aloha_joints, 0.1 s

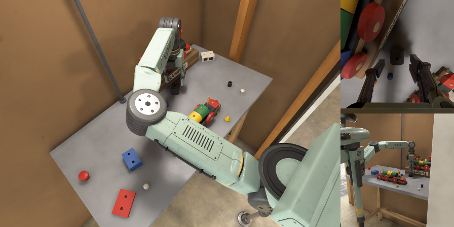R joints -23 110 91 85 71 91 -4, 752 -201 85, 0 0 -100, -85 -53 0, 62. Torso joints 613. Base. Camera 303 227 667, 46 -38 -81, -72 -69 -9
[-0.399, 1.912, 1.582, 1.475, 1.231, 1.595, -0.071, 0.52, 0.613, 0.000, 0.000, 0.000]

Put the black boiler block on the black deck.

[-0.399, 1.906, 1.588, 1.480, 1.236, 1.587, -0.081, 0.52, 0.613, 0.000, 0.000, 0.000]
